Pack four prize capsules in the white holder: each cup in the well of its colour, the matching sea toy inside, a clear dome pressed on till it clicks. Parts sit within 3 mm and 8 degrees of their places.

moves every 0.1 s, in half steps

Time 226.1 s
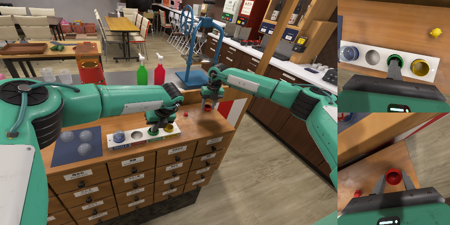C538 R565630430500600500599500511047e628568360 L494627375474595518592518535000e445549301

L494500500
hold
hold
L499496497
L499490497501500498500
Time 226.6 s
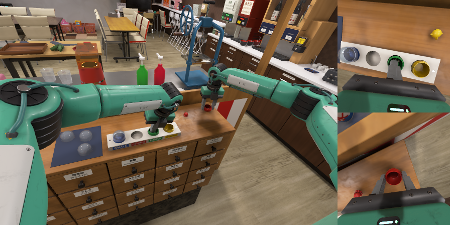C538 R565630430500600500599500511047e628568360 L493627376474595517592518535000e444549301

L499478497495500490500
L499468497489500482540
L503464497483500475540
L508464494480500472540
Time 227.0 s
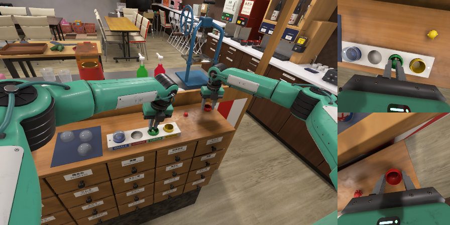C538 R565630430500600500599500511047e628568360 L493621376485598510593510534023e442549300

L508472496481500473535
L503482497488500479500
L501492498493500489500
hold
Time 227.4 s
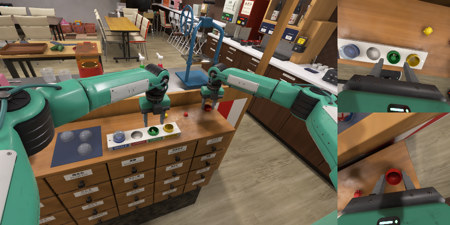C538 R565630430500600500599500511047e628568360 L494617376500600500594500534058e440552299

hold
hold
hold
R494478492 L475490494500498500503
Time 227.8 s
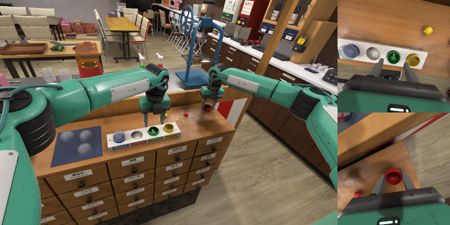C538 R565630430500600500599500511047e628568360 L494617376500600500594500534059e440552300

R483460486 L446484491500496500500
R459452470 L414484487500494500500
R433458453 L396488483500492500500
R416466441 L385492484500490500500
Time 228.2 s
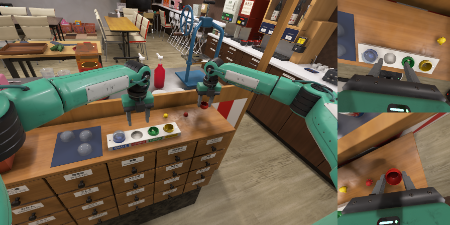C538 R555621423500600501599500511047e626566361 L476615374500600500592500539061e430551294

R409470437 L385496484500490500500e443496461
R406476434 L388500483500490500500
R406480434499500502500 L388500483500490500500
R406484434 L388504483500490500500
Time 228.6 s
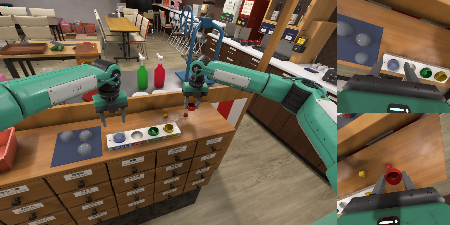C538 R536617409500600500599500511047e618564363 L452615370500600500589500545061e418550285

R406484434 L385504484502490501500
R404486433 L385506484502490501500
R404488433e429492511 L387508485500490500500
R405490431e428492508 L387510485500490500500
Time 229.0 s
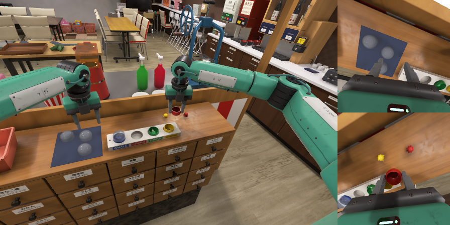C538 R516614396500600500599500511047e606563365 L428617368501600500586499552061e409552277

R406492434e422496506 L390512483499490502500
R406494434e419500503 L404516486499490502500
R406494434e416500500 L421516489500492500500
R406498432e411500496 L448520492500492500500
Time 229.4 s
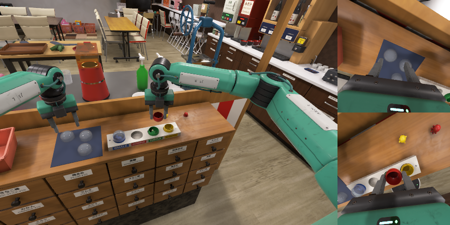C538 R496614382501600500599499511047e590562366 L409621365501600500582500557061e404555272

R408498434 L470516495
R420502443 L491510495
R434506451 L499500497
R455510464
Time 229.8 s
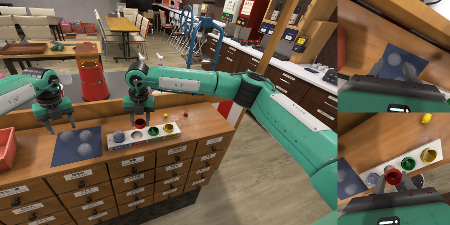C538 R480615370501600500599499511047e574562364 L406623365500600500581500558061e403556271

R473510479
R490506491
hold
hold
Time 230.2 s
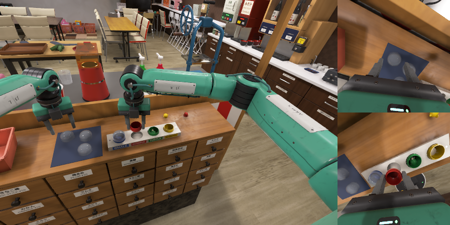C538 R477616369500600500599500511047e570563363 L406623365500600500581500558061e403556271

hold
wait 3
R506498502 L504498499
hold
hold
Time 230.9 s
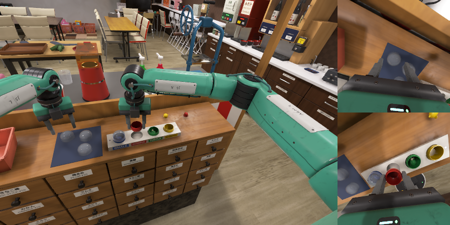C538 R478616369500600500599500511047e570563364 L407623365500600500581500558061e404556271

hold
R503512499 L505510497500490500500
R504528501 L507524498500482500500
R505540504 L507534498500480500500
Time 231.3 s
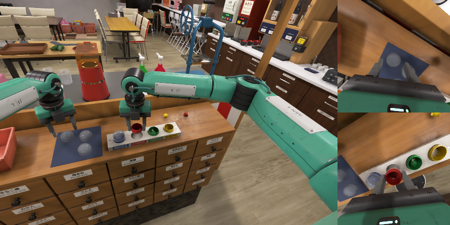C538 R478620369501600500599499511047e570564364 L407626365500600500576500565061e404558272

R503542503 L504534499502484501500
R502532501 L503528499
R503520497 L501520496
R503512497 L503512499500500500500
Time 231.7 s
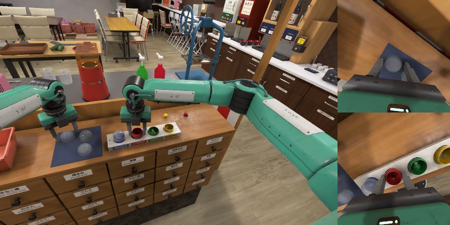C538 R478627370501600500599499511047e571568364 L407632365500600500573500569061e404561272

R503506499 L503506499
hold
hold
R503498499502500501511 L503498499500500500481
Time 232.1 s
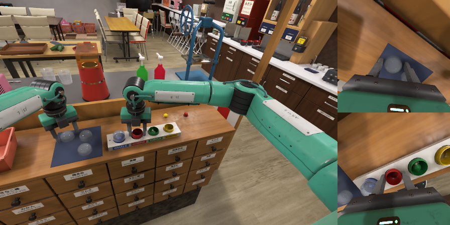C538 R478627370500600500599500511047e571568364 L407633365500600500573500569059e404561272

hold
hold
hold
hold
hold
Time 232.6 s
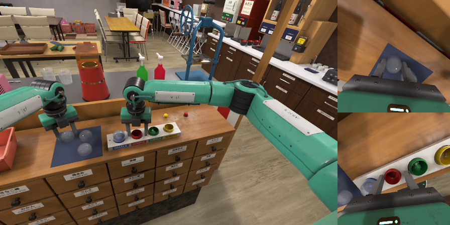C538 R478627370500600500599500511058e571568364 L408633365500600500573500569045e404561272

R501478498 L505478497500500500496
R504458499 L513458498
R518442510 L537442502
R536442524500502500484 L566442504
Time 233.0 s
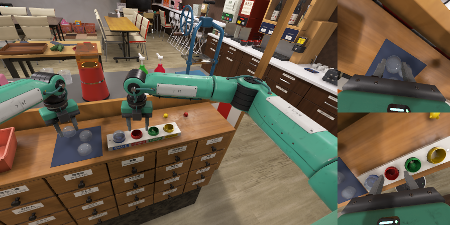C538 R480619372500600501599500511058e572565364 L412625365500600500573499569045e404558272

R559456544 L589448510e526468525
R578478559 L603458512
R588492566 L608468512
R588498566498502499500 L610474510
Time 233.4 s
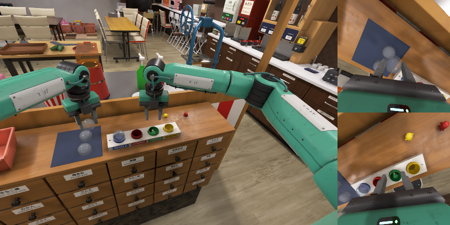C538 R496614384500600500600500510042e585562366 L433617368500600500573500569045e409552277

R587502564 L610478510
R587504564 L610482510
R586506566 L610488510
R586508566500502500500 L612490511
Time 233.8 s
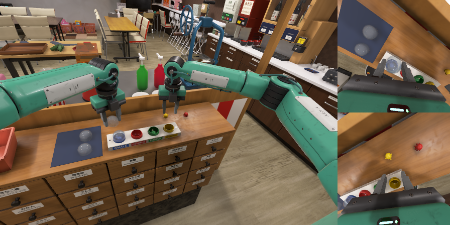C538 R513616398500600500600500509042e599563366 L456614371500600500572500569045e417550284

R584512565 L611492513
R583514562 L610494512e565494546
R573518553 L608498510
R559518544503502499500 L606500509
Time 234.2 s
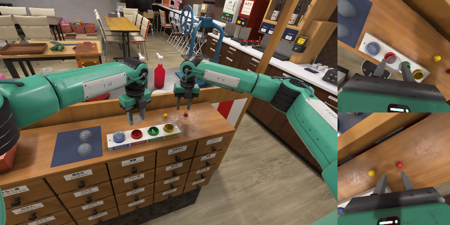C538 R530620411500600499600500508042e610565365 L480613374500600500572500569045e430548293

R539518529 L594504507
R522514516 L576510506
R510508503500500500500 L547516503
L523518501
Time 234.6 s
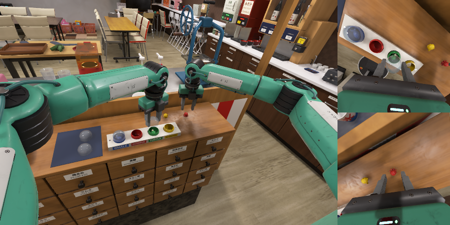C538 R535622415500600500600500507042e613566364 L494616376500600500573500569045e440550299

L505512497
R497496497
hold
hold
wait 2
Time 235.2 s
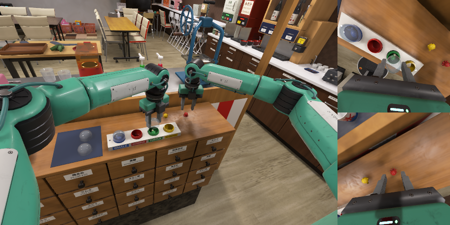C538 R534622415500600500600500507042e613566364 L495617376500600500573500569045e441551300

hold
R496498494 L497498497
L495498496
hold
hold
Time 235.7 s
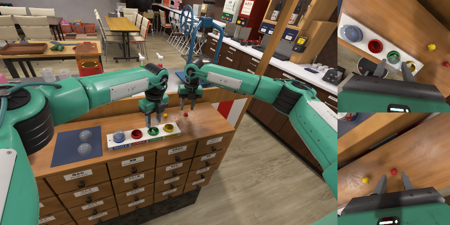C538 R534622415500600500600500507042e613566364 L494617376500600500573500569045e440551299

hold
hold
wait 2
R499518496500498500500 L501516496
R501538492500496500500 L503536497
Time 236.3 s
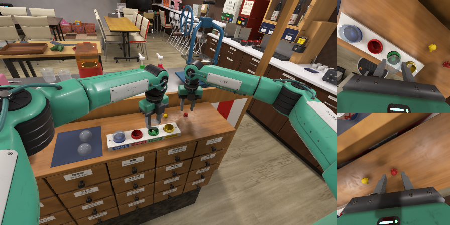C538 R534625414500600500600500508042e613567364 L494619376500600500573500569045e440551300

R500542494 L503540499
R499530497 L501528498
R499518496 L499514496
R499510496 L497506495500500500492
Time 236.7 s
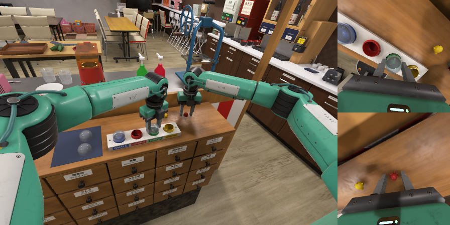C538 R534632414500600500600500509042e613570364 L494625376500600500573500569045e441555300

L497502497
L496502499
hold
L498500499
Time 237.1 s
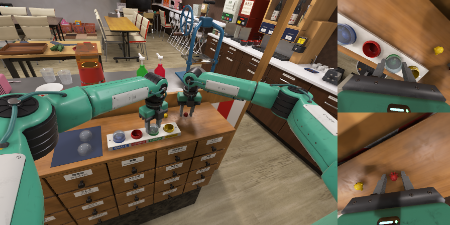C538 R534632414500600500600500509042e613571364 L494626376500600500573500569047e441555300

R499496497500500500481
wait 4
R499498496500500500497
hold
hold
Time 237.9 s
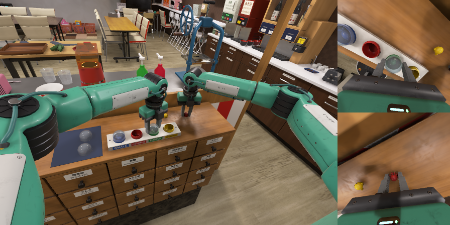C538 R534632414500600500600500509025e613571364 L494626376500600500573500569048e441555300

hold
L499506496
L499514496
L499518496
L499522497
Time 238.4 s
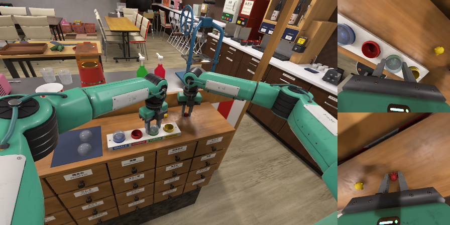C538 R534632414500600500600500509025e613571364 L494626376500600501573500569048e441556300

L499522497
hold
hold
L499508496
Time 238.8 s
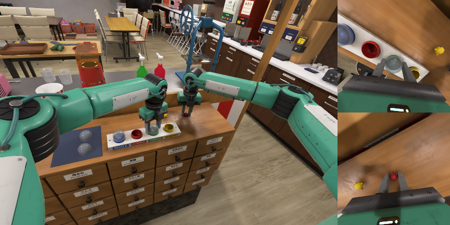C538 R534632414500600500600500509025e612571364 L494626376500600500572500569048e441556300

L499496496500500500510
L499494496
hold
hold
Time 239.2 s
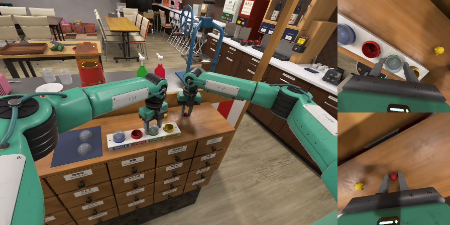C538 R534632414500600499600500509025e613571364 L494626376500600500573500569058e440556300

R501494496 L499492497
R497478495 L499478497
R489462490e489480503 L495460496
R468450475 L473448493
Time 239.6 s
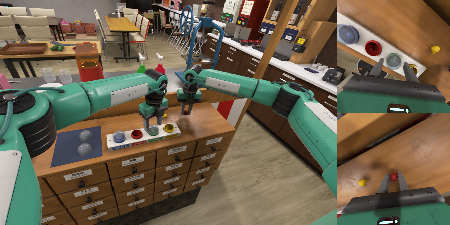C538 R533627413499600500600501509025e613569364 L493621376500600500573500569058e440553300

R450450459 L447446489500500500503
R434456445 L418460486
R423460439 L404472486
R420468436 L396484483
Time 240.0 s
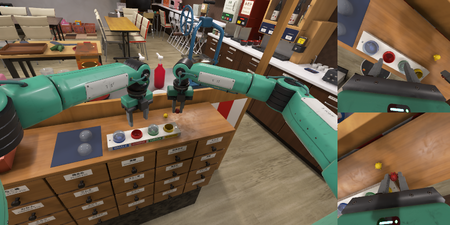C538 R519618402500600500600500509025e606565365 L476613374500600500572500569061e430549294

R418474434 L398490484
R418478434 L398496484
R418480434 L396500483
R417484433502500501500e429488500 L394506483e475508481
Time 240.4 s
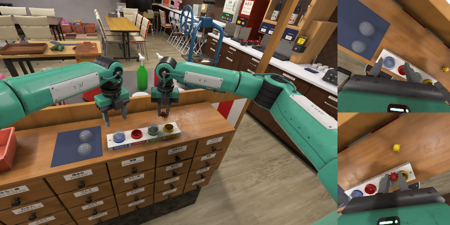C538 R502614388500600500600500509025e594563366 L454613371500600500573500569061e419549286

R417486433 L396508483e463506465
R418488434 L398512484e462516467
R420490434 L402516485
R429502441 L416528486
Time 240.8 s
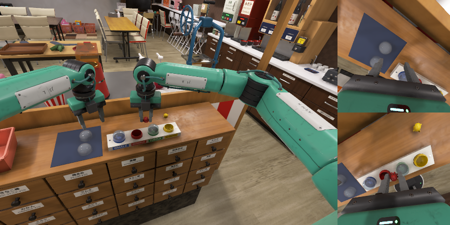C538 R484613375500600500600500509025e579560365 L433617368500600500572500569061e410551278

R441508454 L434530489
R466514470 L458528493
R486516485 L480522496
R500512494 L494512498
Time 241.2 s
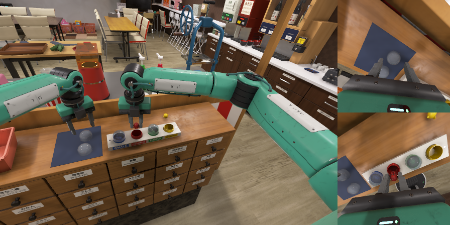C538 R477616369500600500600500509025e570562363 L425622367500600500573500569061e407555275

hold
R503498499
hold
hold
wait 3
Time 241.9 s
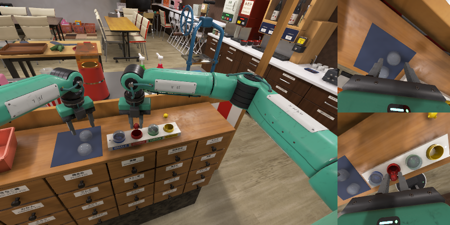C538 R477616369500600500600500509025e570562363 L425623367500600500572500569061e407555275

R504498499 L507496498
hold
L504498499
hold
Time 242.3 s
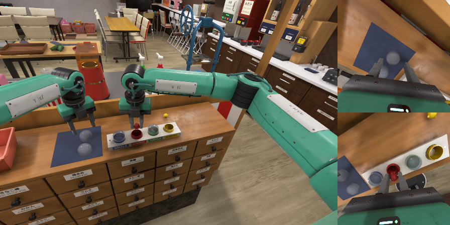C538 R478616370500600500600500509025e571562364 L425622367500600500572500569061e407555275

hold
hold
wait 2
R501518498 L501510498
R499536497 L499524497
